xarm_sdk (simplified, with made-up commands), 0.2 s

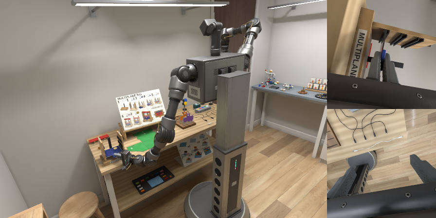R 427 -468 533, 0 0 -100, 0 -100 0, 110. L 290 713 57, 80 60 1, -1 0 100, 6. Base. Camera -885 875 840, 83 -41 -37, -47 -88 -8
right.set_servo_cartesian([426.9, -467.7, 533.3, 180.0, 0.0, -0.1])
right.set_gripper_position(850)
left.set_servo_cartesian([289.9, 712.6, 57.3, 89.5, 0.1, 126.9])
left.set_gripper_position(49)
base.move(0.0, 0.0, 0.0)

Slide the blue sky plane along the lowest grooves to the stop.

right.set_servo_cartesian([427.0, -467.6, 533.2, 180.0, 0.0, -0.1])
left.set_servo_cartesian([289.9, 712.7, 57.2, 89.5, 0.1, 126.9])
left.set_gripper_position(141)
